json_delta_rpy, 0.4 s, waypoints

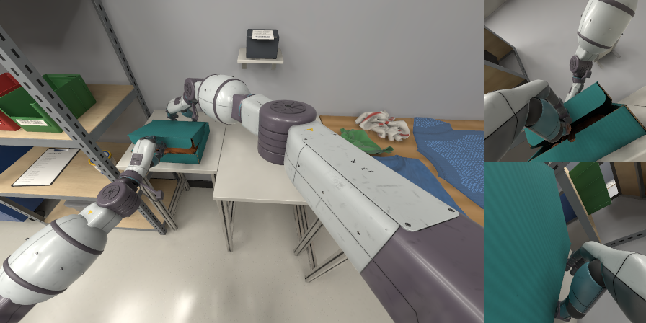R 971 288 60, 45 1 -89, 12 99 7, 76, tips 21 9 153, 30 106 155, 6 106 155. L 726 319 94, 82 -4 -57, -57 4 -82, 0, tips 20 -49 152, 30 -63 154, 6 -63 154. Base. Head 0 48. Camera 216 0 584, 67 0 -74, 0 -100 0

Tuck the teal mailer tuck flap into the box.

{"right": {"position": {"x": -0.7, "y": 0.9, "z": -2.6}, "rotation": {"roll": -0.4, "pitch": -0.8, "yaw": -0.2}, "thumb": {"thumb_x": 2.5, "thumb_y": 0.2, "thumb_z": -0.3}, "index": {"index_x": 1.0, "index_y": -0.5, "index_z": 0.1}, "middle": {"middle_x": 0.0, "middle_y": 0.1, "middle_z": -0.1}}, "left": {"position": {"x": -2.4, "y": 1.1, "z": -0.5}, "rotation": {"roll": 0.0, "pitch": 0.2, "yaw": 0.3}, "thumb": {"thumb_x": 1.2, "thumb_y": -1.8, "thumb_z": -0.1}, "index": {"index_x": -0.1, "index_y": -0.4, "index_z": -0.4}, "middle": {"middle_x": 0.0, "middle_y": -0.1, "middle_z": 0.4}}}
